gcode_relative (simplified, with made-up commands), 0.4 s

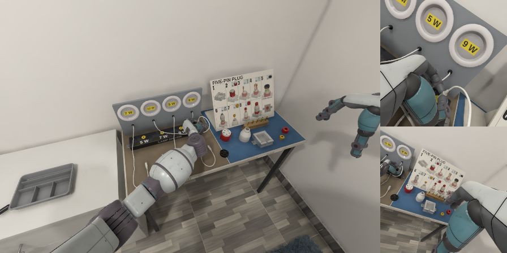R 426 -477 380, 0 0 -100, 100 0 0, 119, tips 21 -14 152, 30 130 154, 6 130 155. L 843 -119 44, 71 -55 -44, -62 -79 -1, 0, tips 25 -45 133, 28 -70 137, 9 -56 79. Base. Head -5 46. Camera 132 -8 748, 69 -6 -72, -9 -100 0

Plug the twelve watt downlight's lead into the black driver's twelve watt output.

T2 G91 G1 X-1.0 Y-0.4 Z-2.5 A1.7 B2.5 C-0.1 S0.5
T2 M100 (index) 0.2 0.9 -0.4
